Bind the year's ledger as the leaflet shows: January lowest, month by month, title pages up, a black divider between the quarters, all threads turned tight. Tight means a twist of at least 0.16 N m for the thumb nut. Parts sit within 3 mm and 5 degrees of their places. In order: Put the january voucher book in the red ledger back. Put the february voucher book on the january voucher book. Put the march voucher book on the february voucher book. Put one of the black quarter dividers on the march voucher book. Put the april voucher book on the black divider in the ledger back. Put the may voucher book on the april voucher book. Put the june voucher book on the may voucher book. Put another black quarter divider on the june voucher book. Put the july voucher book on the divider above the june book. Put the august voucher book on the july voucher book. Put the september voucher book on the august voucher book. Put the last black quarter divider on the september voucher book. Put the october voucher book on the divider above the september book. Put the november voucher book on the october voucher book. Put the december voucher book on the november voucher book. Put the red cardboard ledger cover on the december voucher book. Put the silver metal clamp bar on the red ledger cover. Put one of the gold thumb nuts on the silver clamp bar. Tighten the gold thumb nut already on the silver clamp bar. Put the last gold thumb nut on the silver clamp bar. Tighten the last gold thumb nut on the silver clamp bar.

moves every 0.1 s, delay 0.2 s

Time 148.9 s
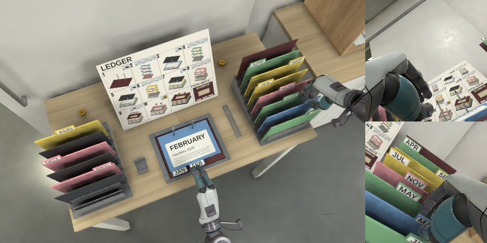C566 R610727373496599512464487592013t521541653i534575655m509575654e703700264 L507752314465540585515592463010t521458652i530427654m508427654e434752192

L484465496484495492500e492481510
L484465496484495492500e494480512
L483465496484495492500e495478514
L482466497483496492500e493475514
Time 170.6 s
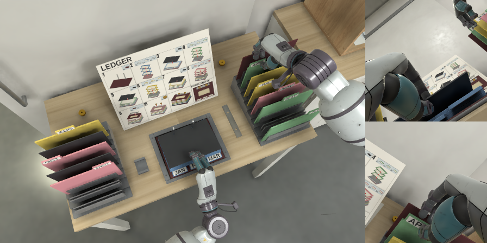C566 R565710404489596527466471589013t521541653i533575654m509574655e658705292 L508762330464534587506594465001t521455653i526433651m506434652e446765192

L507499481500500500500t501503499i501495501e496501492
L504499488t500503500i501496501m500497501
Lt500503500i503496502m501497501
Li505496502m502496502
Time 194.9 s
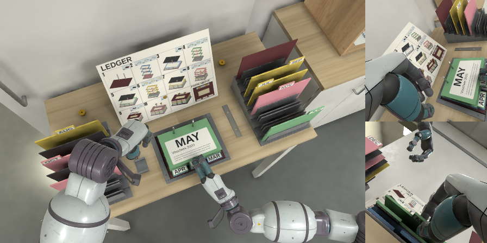C566 R511760326459529586471406518003t523543655i529568653m507564652e657761264 L462711324500600500463500407013t521459653i533425654m509425655e421709205

R512494481497501499500t500497499i499506500m500505500
R517489485494503499500t499496498i502508501m501508502
R522481497489505499500i503507501m501507502e515489502
R525474508485507498500t499499499m502505502e514482509
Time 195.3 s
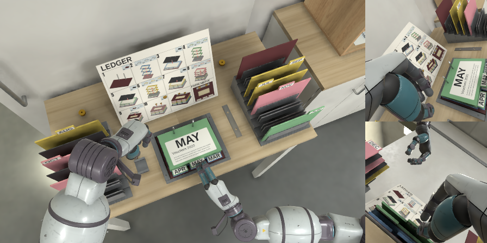C566 R516758320461533586470407522009t523541654i528573653m507568652e661762261 L462711324500600500463500407013t521459653i533425654m509425655e421709205

R526470514484507497500t499501500i503500501m501503502e512478513
R525471514483507497500i503499500m501502501e510477514
R526470514483508498500i502498500e508476515
R526469514483508498500e505475516
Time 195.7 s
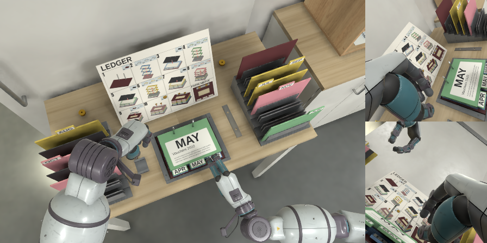C566 R525749323468550581471414542015t522540653i532576655m509574654e666756264 L462711324500600500463500407013t521459653i533425654m509425655e421709205

R526471514483508497500m500501500e504474516
R526471515483507497500e503473516
R528471516482507497500e505471515
R532472517482506496500e508469514
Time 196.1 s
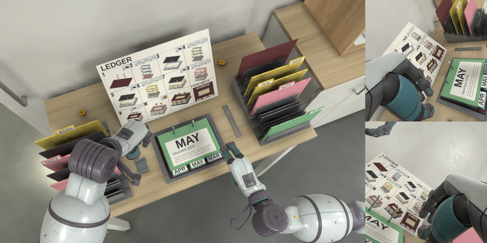C566 R538736329479571567474430566014t522541653i533574654m509575654e669743272 L462711324500600500463500407013t521459653i533425654m509425655e421709205

R536472520482505496500e514466510
R541476522482503496500e521465505
R544478524483501496500e526465500
R547483525484500495500e529467496
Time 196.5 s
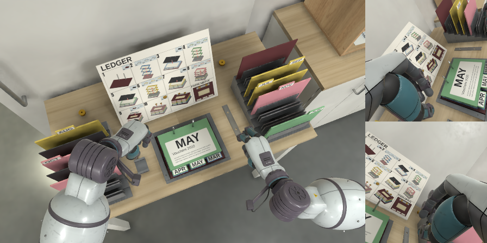C566 R551727335486585551477447582014t522541653i533574654m509575654e673733276 L462711324500600500463500407013t521459653i533425654m509425655e421709205

R548486526485498496500
R549489527486496496500
R550491527487495497500
R549492526488495497500
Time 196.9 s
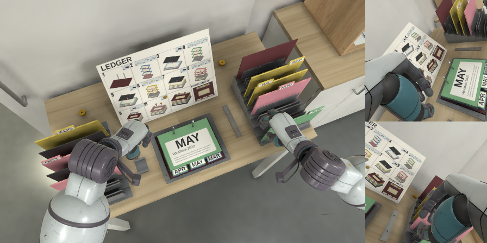C566 R573720346492596528471471591014t522541653i533574654m509575654e688717273 L462711324500600500463500407013t521459653i533425654m509425655e421709205

R548497526489496497500e520482489
R545501525491497498500e518485489
R536506520495498498500
R524507514
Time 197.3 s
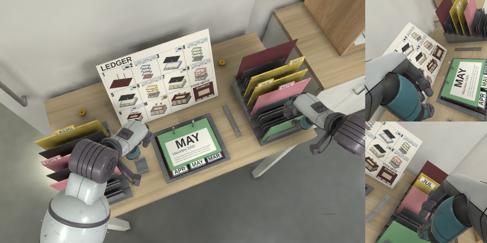C566 R593718356495599512465487593014t522541653i533574654m509575654e696710268 L462711324500600500463500407013t521459653i533425654m509425655e421709205

R512506507
hold
R500500500500500500500
hold
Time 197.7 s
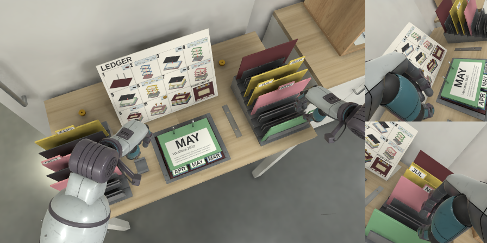C566 R599720360496599511463488592014t522541653i533574654m509575654e699709266 L462711324500600500463500407013t521459653i533425654m509425655e421709205

R500500500
R500502500
R500509499
R500518499501501501500
R500524500
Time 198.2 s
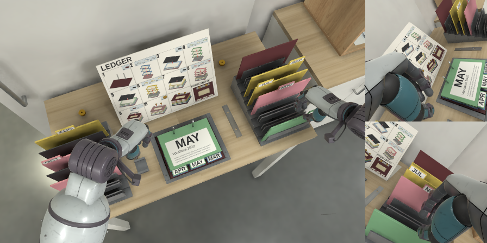C566 R599721359496599511463488592014t522541653i533574654m509575654e699709266 L462711324500600500463500407013t521459653i533425654m509425655e421709205

R500525500
R500522500
R500518500
R499514500
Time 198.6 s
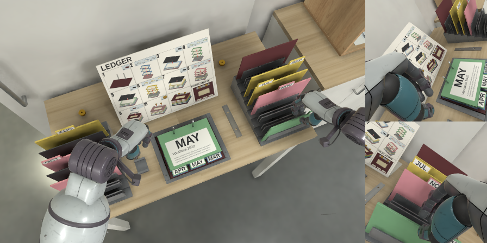C566 R599730359495599512464487593014t522541653i533574654m509575654e701712263 L462711324500600500463500407013t521459653i533425654m509425655e421709205

R499512499
R500508499
hold
hold
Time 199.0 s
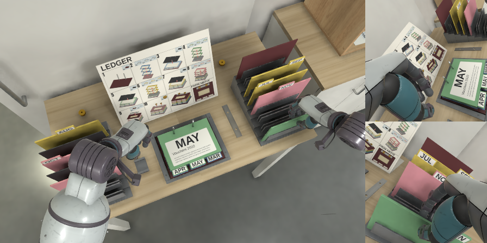C566 R599736359495599512464487593014t522541653i533574654m509575654e701713262 L462711324500600500463500407013t521459653i533425654m509425655e421709205

hold
Rt501512498i496488497m497491498
hold
Rm498492498
Rt501510498i499490497m500495499
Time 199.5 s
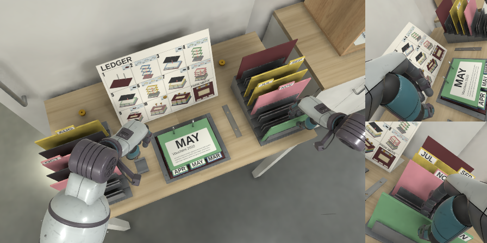C566 R599736359495599512464487593004t522546653i531569653m507571654e701713262 L462711324500600500463500407013t521459653i533425654m509425655e421709205

Rt502516497i500486495m500493498
Rt502521495i500485494m501491497
Rt503525492i499482492m501490495
Rt504530488m501489494
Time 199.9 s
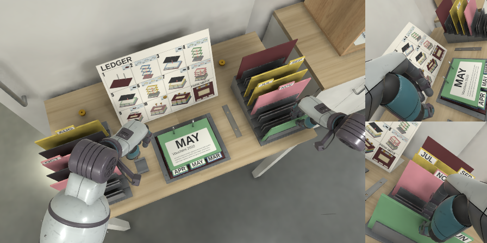C566 R599736359495599512464487593000t522546654i530566653m506567654e701713262 L462711324500600500463500407013t521459653i533425654m509425655e421709205

Rm500489493
hold
R500501501
hold
R500499501
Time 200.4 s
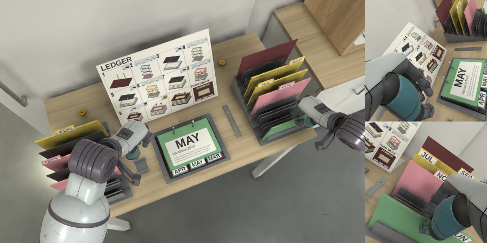C566 R599736359495599512464487592000t521548654i528567654m505568654e701713262 L462711324500600500463500407013t521459653i533425654m509425655e421709205

R500490500
R500477500e499491504
R496461499e495488509
R489453497
R473461490
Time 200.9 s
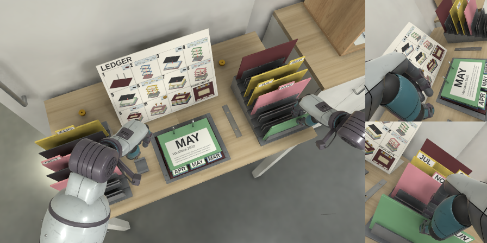C566 R599732359495599512464487593000t521548654i528567654m505568653e701712263 L462711324500600499463500407013t521459653i533425654m509425655e421709205

R457476484
R447487480
R446490480e464506526
R447490480501500500500e462503526
